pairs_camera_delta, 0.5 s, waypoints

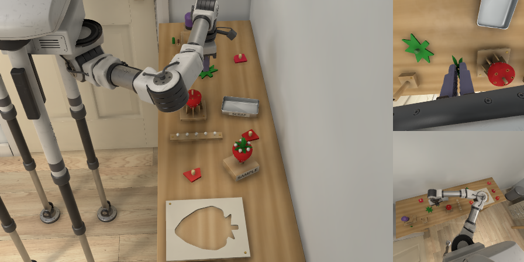R 31 -220 1616, 0 68 73, 19 72 -67, 6. Base. Camera 1133, -1 -69 -72

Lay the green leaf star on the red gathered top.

position x=-40 y=+64 z=-67 rotation rx=+0.0 ry=+3.1 rz=+4.0 grip=-6 | base forward=+0 left=+1 turn_left=+0.0
